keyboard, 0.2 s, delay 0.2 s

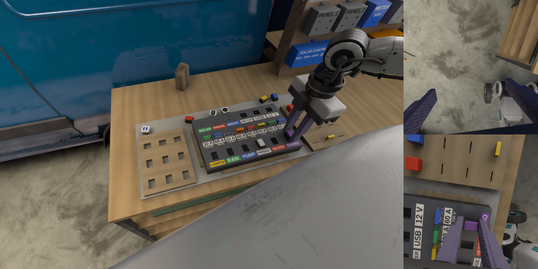R 270 438 328, 0 100 0, 27 0 -96, 28. L -484 228 -14, 0 100 0, 77 0 64, 128. Base. Head -28 53. Camera 504, 0 80 59, 100 0 0

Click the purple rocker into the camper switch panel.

R> f10 x28
